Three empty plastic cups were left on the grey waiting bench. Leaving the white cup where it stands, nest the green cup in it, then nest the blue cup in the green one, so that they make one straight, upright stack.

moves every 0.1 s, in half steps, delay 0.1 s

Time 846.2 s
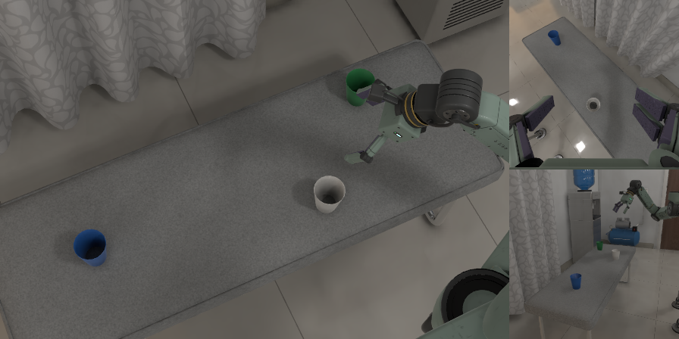C566 R557833422444581518528498596120e654845392

hold
R499502503500502500500
R494506516499506503500
R487516538496516505500e502498499
R482530563494526509500e508492494
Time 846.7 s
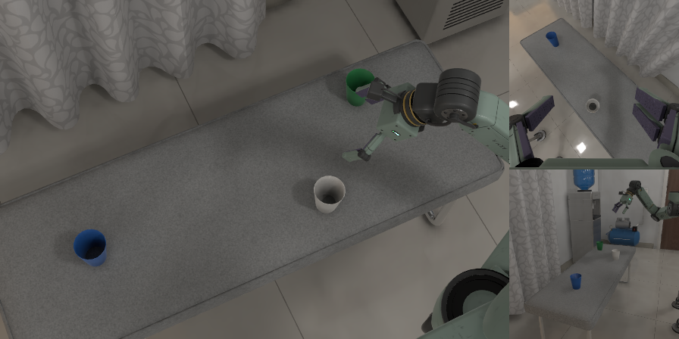C566 R556834425444581519532499595120e654845392

R483546586495534511500e513492491
R487562607498542511500e511498491
R495580626501548512500e514496488
R510594630503550512500e517492486
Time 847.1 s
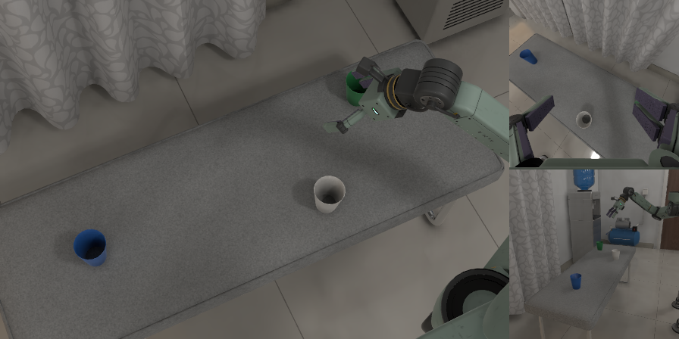C566 R552845445445578531556506583120e656844391

R527606628509548511500e519496482
R545616622513546508500e520500480
R559620607515540504500e522498478
R567618587516532502500e522498478
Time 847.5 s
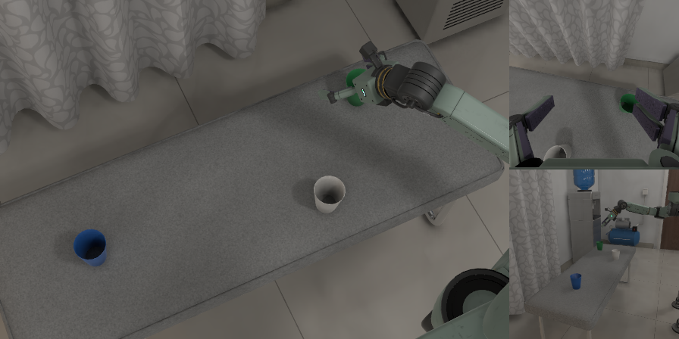C566 R559869472454572553580507560120e659843389

R569610565514522500500e518498481
R563596545512516499500e518498481
R555578528511510498500e514494486
R542558516508506497500e511498488
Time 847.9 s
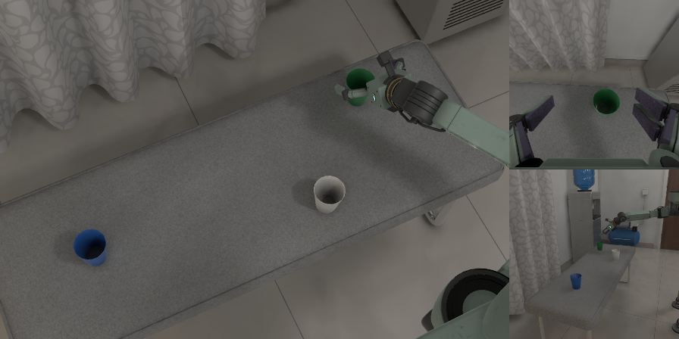C566 R573891485463566565588502548120e662842385

R527536508e507498493
R513516501e506498494
Re500498500
R500500500
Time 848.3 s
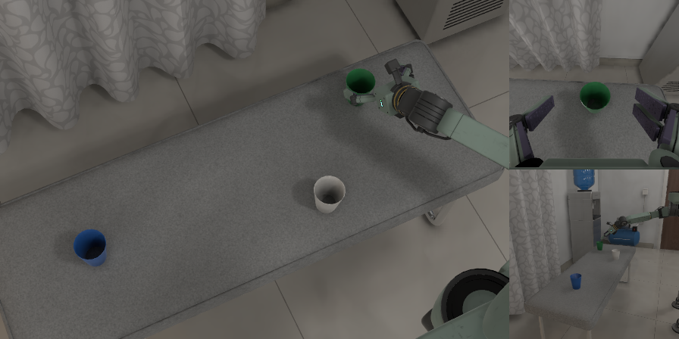C566 R577897486465565567589500546120e664841384

hold
R500500500501500502494
R497510507
R494526516500500500482
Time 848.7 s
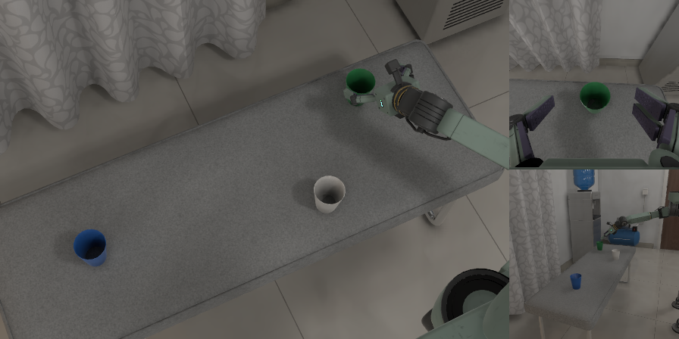C566 R577898486465564568589500546117e664842384

R488542525
R486548529500500500478
R486544526
R490534521502500499466e479514516
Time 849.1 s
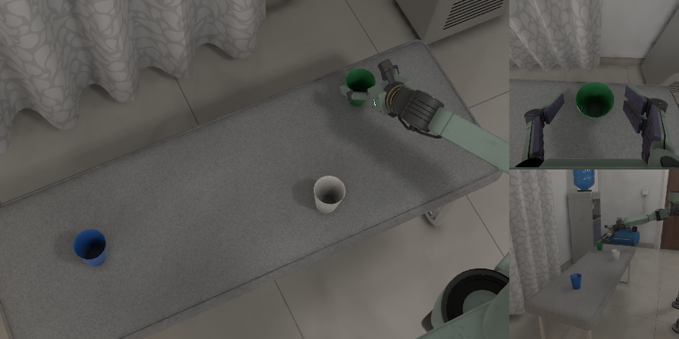C566 R575907492464565567589500546092e659846387

R496518512e488506511
R498506504
R500502500
hold
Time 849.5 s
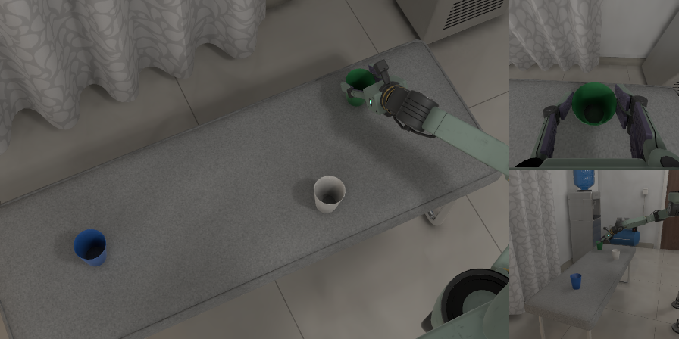C566 R574910494465564568589500546067e656849389

hold
hold
R497480488
R492458474
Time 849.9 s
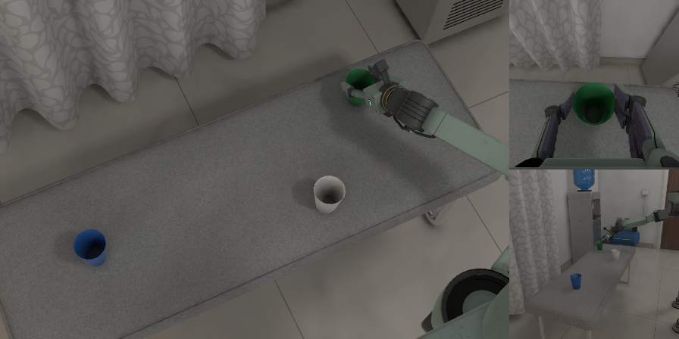C566 R574910494465565568589500546064e656849389

R487438458500496500500
R480428441498488501500e531448485
R479430428500484500500e534440480
R474434414500480500500e538446470
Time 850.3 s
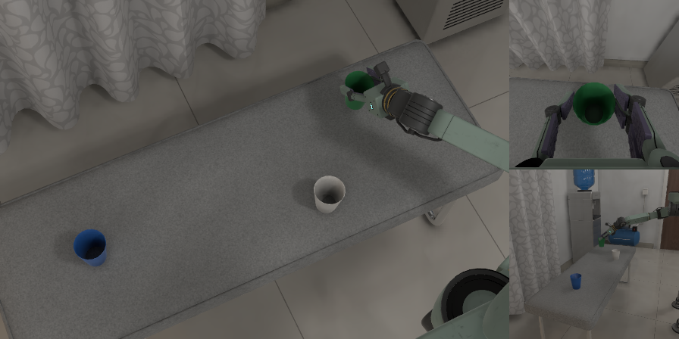C566 R570896483461564566586500551064e661843386

R473450408498476501500e534454468
R470462405498474501500e531456467
R468472397500474500500e527462468
R468482397500476500500
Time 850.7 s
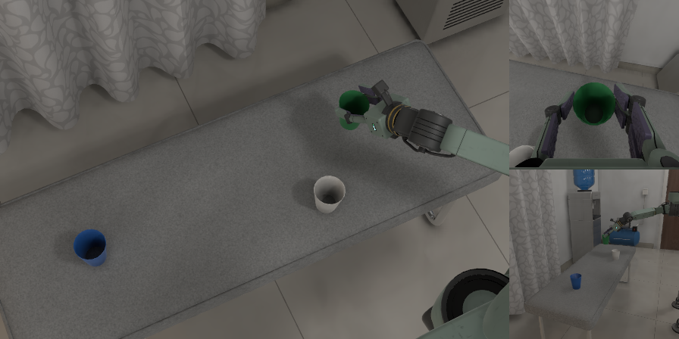C566 R565886463451564559577500564064e669833379

R468494394497474499500
R469500391497474499500
R469502396500478500500
R470504400498482501500e515500476
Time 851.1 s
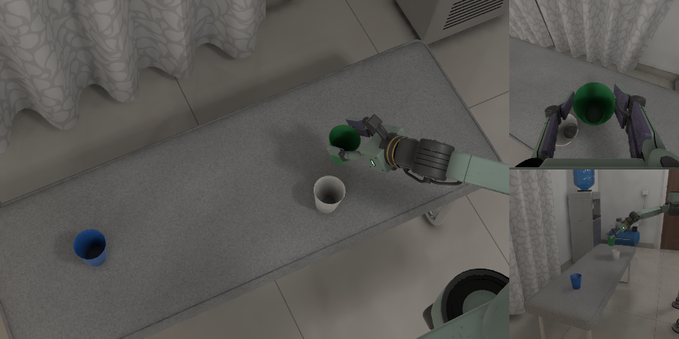C566 R558884440442565549564499577064e674829372

R475504418498486501500
R481502438500488500500
R490502466
hold
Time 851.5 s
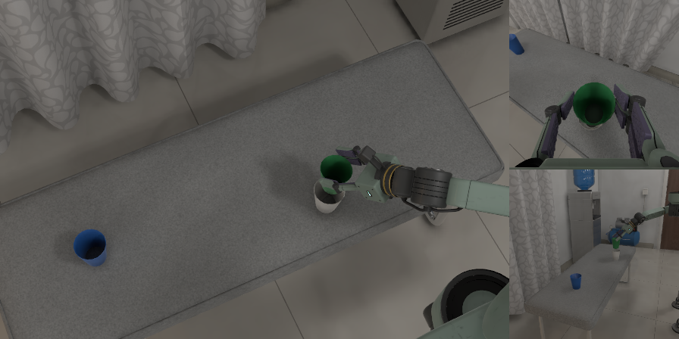C566 R554885424437564544557499582064e676831368

hold
hold
R498516501
R498536501
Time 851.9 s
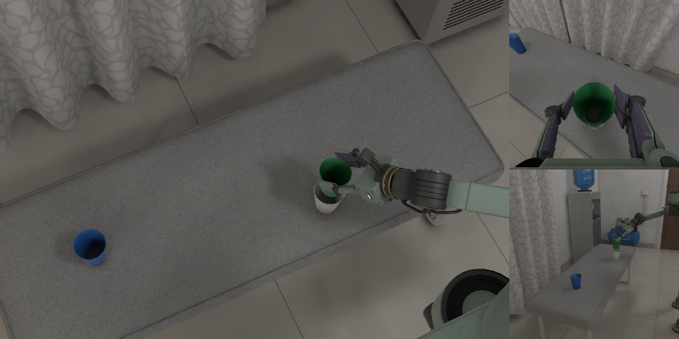C566 R553885424437565543557499582064e676831367

R498552501
R500560500
R500556500e494538494
R499544498
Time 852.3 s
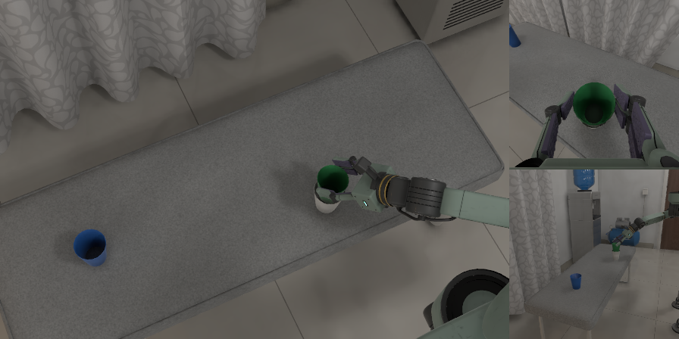C566 R553897424437564543557500582064e675840366

R500530500
R500520500
R500510500
hold
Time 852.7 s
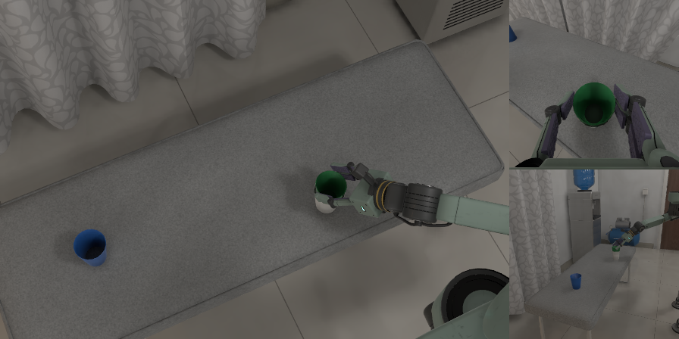C566 R553903424437564543556500583064e674845365

hold
hold
R500500500500500500524
hold
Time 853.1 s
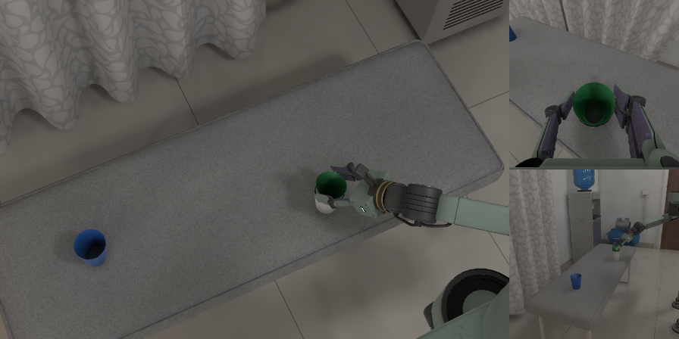C566 R553903424437564543557500582064e674845365

hold
hold
hold
hold
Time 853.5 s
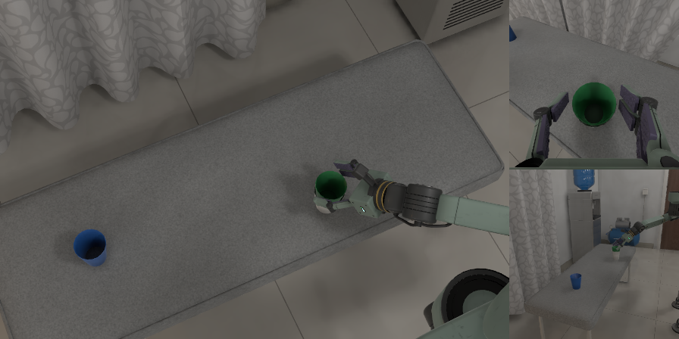C566 R553903424437564543557500583087e674845365

hold
hold
R489480498500500500508
R473460496
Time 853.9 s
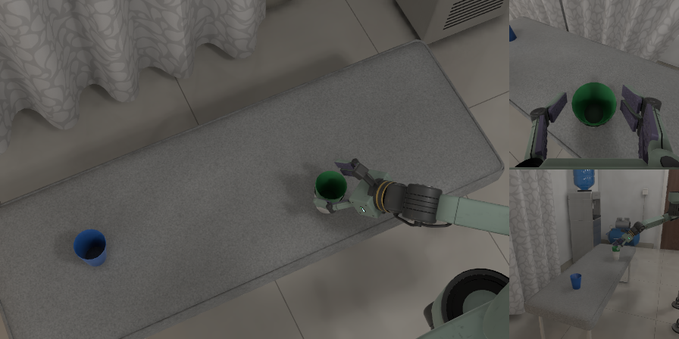C566 R553903424437565543557500582088e674845365

R443458490500498500500
R415468484498496501500e448528570
R397480482500494500500e429538585
R395490483500494500500e419544580
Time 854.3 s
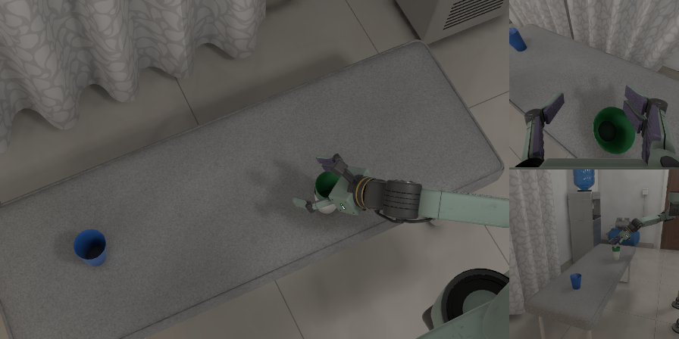C566 R539894422436565542555500584096e668848375

R391498481500492500500e410548574
R391502481501492502500e404542569
R390506479501492502500
R394506477501492502500
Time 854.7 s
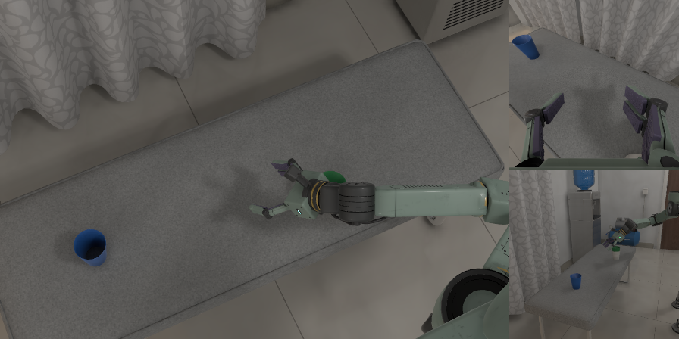C566 R515894417434565538550500587096e649857392

R393506473501490502500
R395506471500490500500e396518542
R394506470500490500500e395512536
R392506468501490502500e395512526
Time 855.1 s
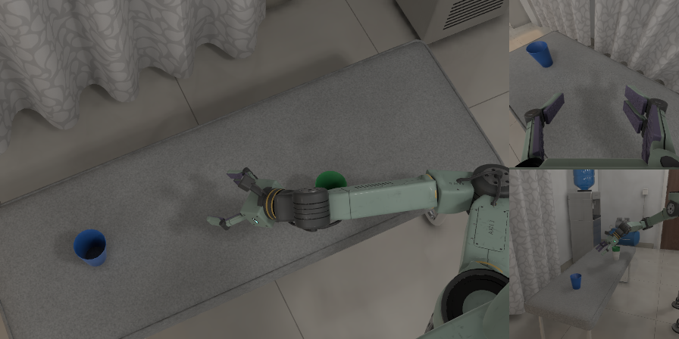C566 R492896412431565533544500590096e627863402

R397506468501492502500e400510519
R394506467501490502500e397506515
R395506464501490502500e397504508
R396506463501492502500e398502503
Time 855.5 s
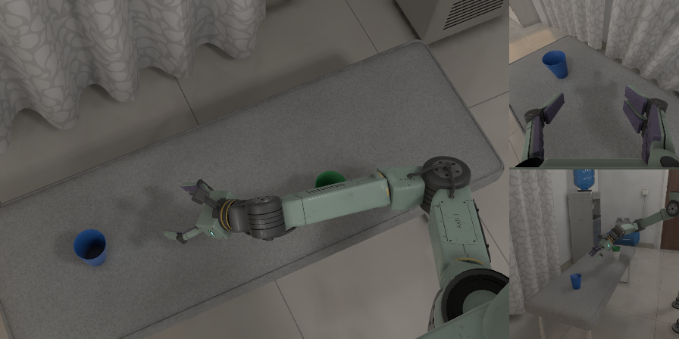C566 R469897404429565528537500593096e604865407

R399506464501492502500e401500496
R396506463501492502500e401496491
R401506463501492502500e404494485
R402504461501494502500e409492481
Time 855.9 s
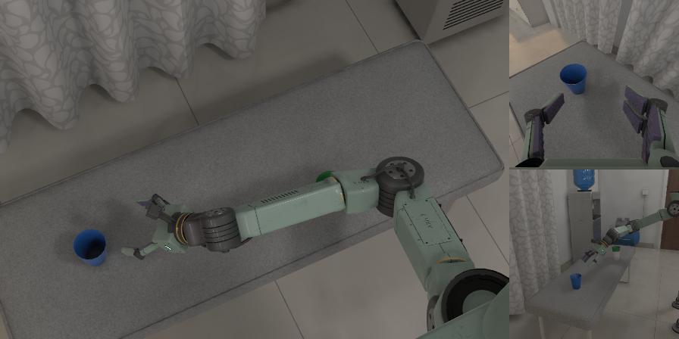C566 R447899396428564524532500595096e581864406

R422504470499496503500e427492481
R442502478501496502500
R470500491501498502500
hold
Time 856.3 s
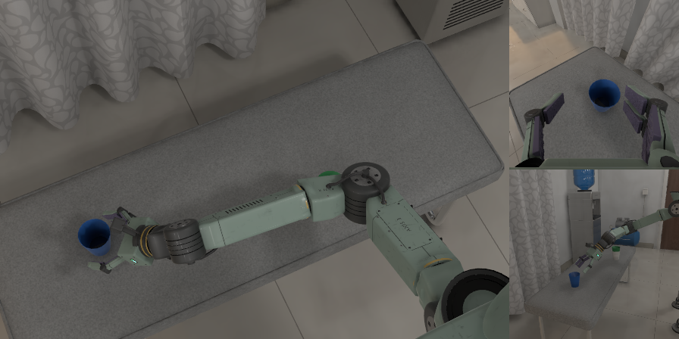C566 R432900389427564522528500596096e564862402

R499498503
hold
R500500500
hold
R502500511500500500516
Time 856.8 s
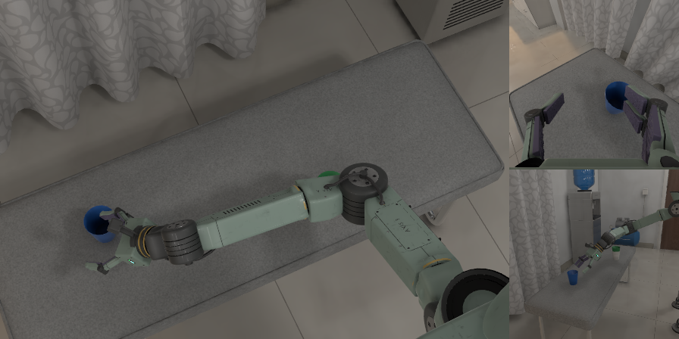C566 R431900390426564522529500596096e563862402

R507500529
R512502547
R514506560
R503518558
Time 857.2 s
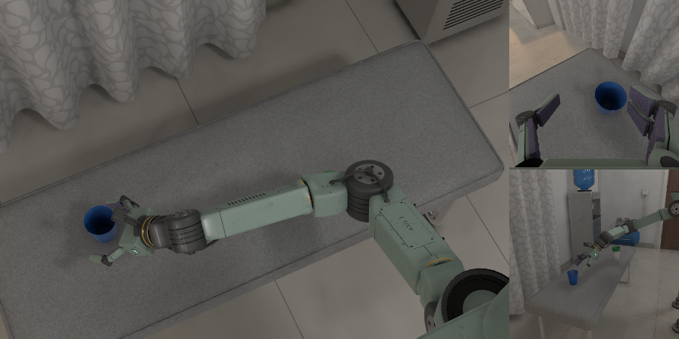C566 R433900397426564522529500596110e566862403

R485538546500500500497
R473548525500500500484
R476542514
R483526507501500502460
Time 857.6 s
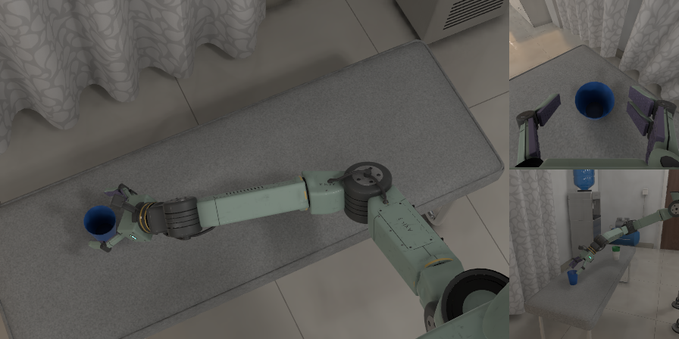C566 R430908405426564522529500596102e565863403

R491510501501500502465
R496504501500500500500
hold
hold
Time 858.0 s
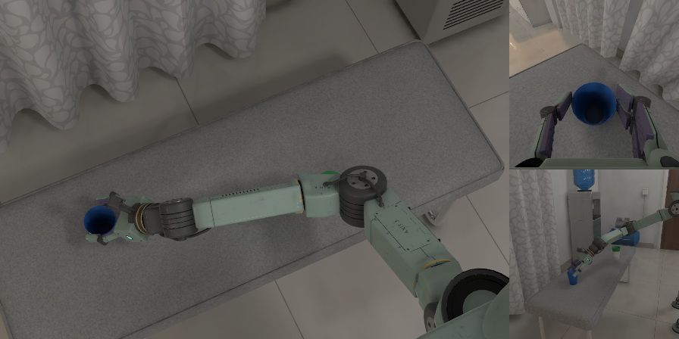C566 R428910406426564522528500596069e563864401

hold
hold
R513480501
R526458502500500500496e523480521
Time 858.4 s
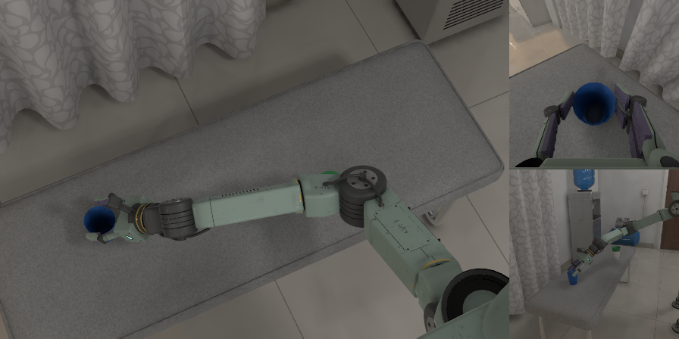C566 R429909406426564522528500596065e564863402

R540434507500502500500
R552422509500504500500
R564420510500504500500
R573424512499506498500
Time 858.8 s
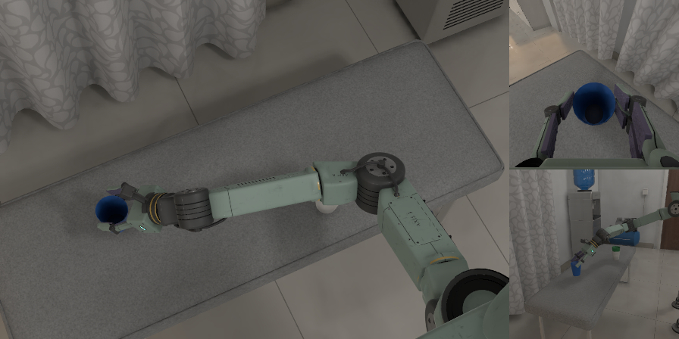C566 R438895407426563524530500595065e571859406

R583432512499506498500e570474526
R588442514500506500500e576476521
R598452517500508500500
R599464516499508498500
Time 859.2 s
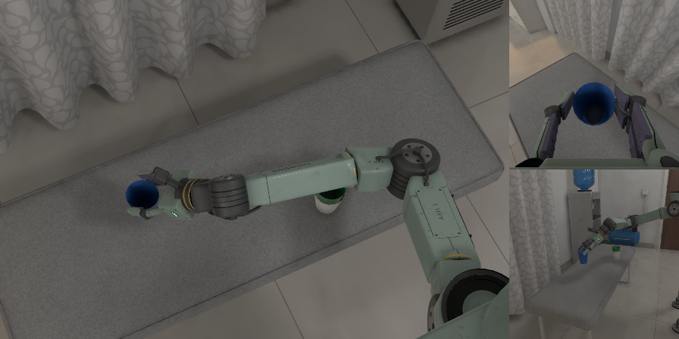C566 R456881410427563527535500594065e586855411

R605474517499508498500
R605484517499508498500
R606494516499510498500e603502485
R608500515500510500500e604502476
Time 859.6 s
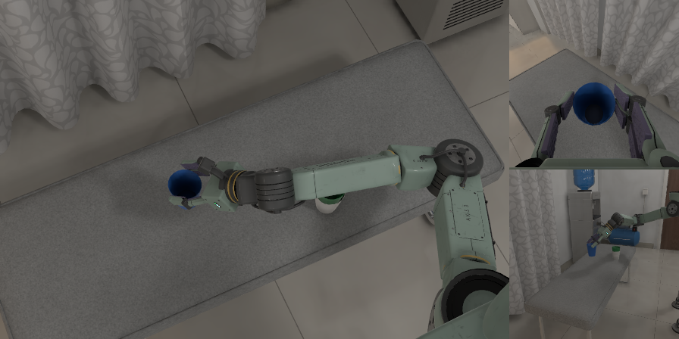C566 R479877413429564531541500591064e606855411

R608504517500508500500
R608504517499508498500
R609502516499508498500
R609502516499508498500
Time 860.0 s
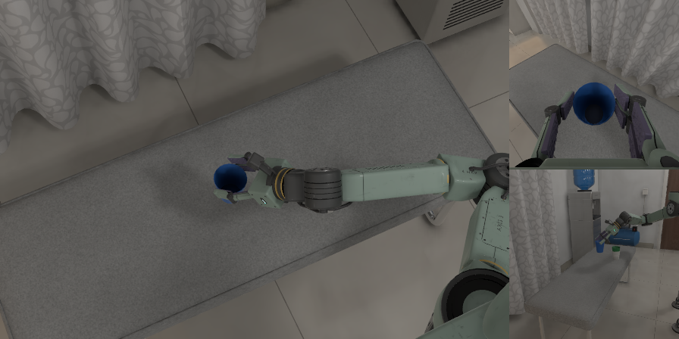C566 R501877416431563536546500589064e629856404

R609504516499508498500e605488438
R609504516499508498500e602482430
R609502516500508500500e600478419
R609502516500508500500
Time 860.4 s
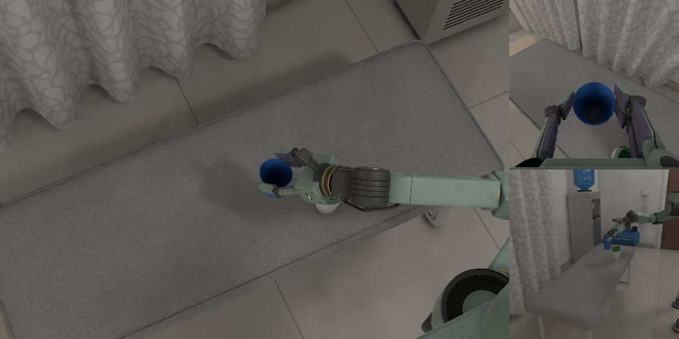C566 R525877420434563540552500586064e652854391

R606504516499506498500
R602502516499506498500
R583502512
R560502508500502500500
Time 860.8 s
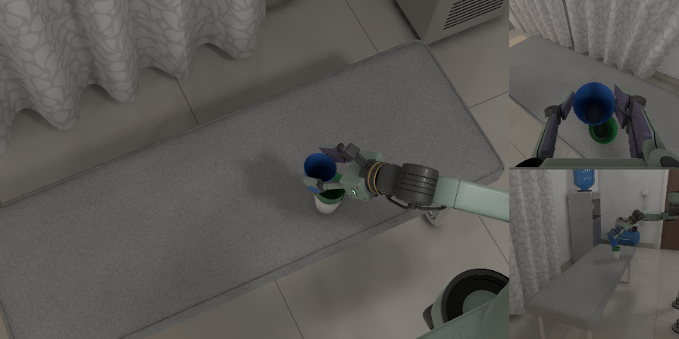C566 R547878423436563543556500583064e670849371

R532502505
R511500502
hold
hold
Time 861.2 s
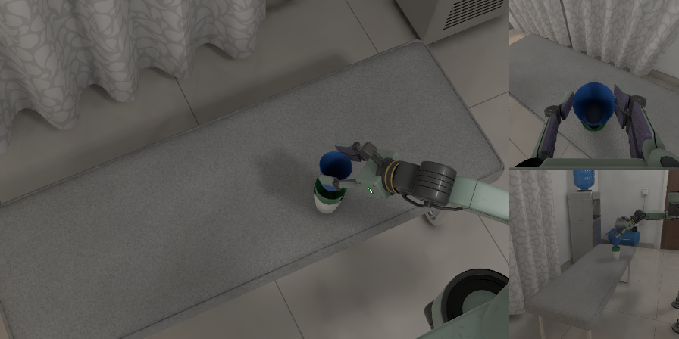C566 R553878424436563543556500583064e675846363

R500518500
R502536499
R502552499
R500560500e494530487
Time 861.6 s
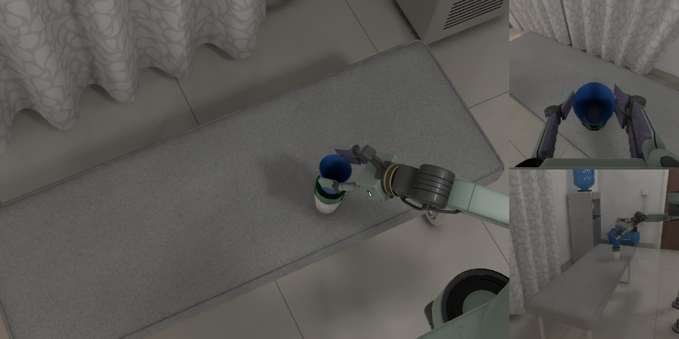C566 R553883424436563543556500583064e675848362

R500556500
R500544500
R502532499
R500520500
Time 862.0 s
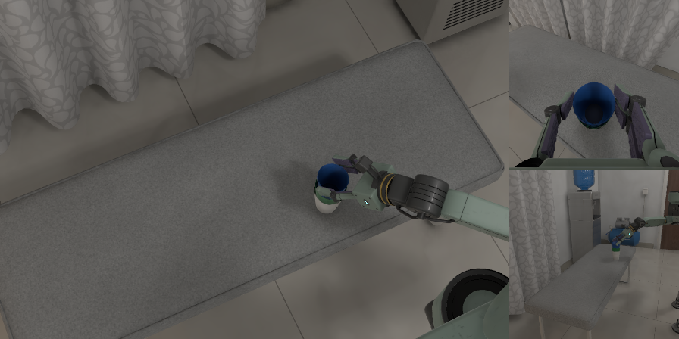C566 R553894424436563543556500583064e674854359

hold
hold
hold
R500502500499500498517
hold
